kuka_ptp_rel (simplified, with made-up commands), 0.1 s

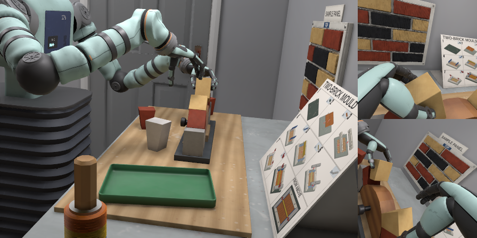R joints 49 53 -27 107 88 -75 40, 536 -154 1091, 12 26 -96, 82 52 24, 74, tips 12 -5 104, 17 83 105, 3 82 105. L joints 34 13 -8 99 57 -71 68, 579 60 1035, 15 -80 -58, -99 -12 -8, 45, tips 12 -9 105, 17 -66 105, 3 -66 105. Torso joints 304. Base. Camera 649 -1187 1268, -11 95 -27, 99 14 6

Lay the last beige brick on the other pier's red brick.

R: PTP_REL {A1 0.46, A2 0.39, A3 -0.18, A4 0.91, A5 0.34, A6 -0.54, A7 -2.88}
R: GRIP(74.5)
L: PTP_REL {A1 -0.03, A2 -0.04, A3 -0.04, A4 -0.13, A5 -0.06, A6 0.16, A7 -0.12}
L: GRIP(29.4)
L: SET_thumb({thumb_x 0.0, thumb_y 1.6, thumb_z 1.0})
L: SET_index({index_x 0.1, index_y -1.0, index_z 0.5})
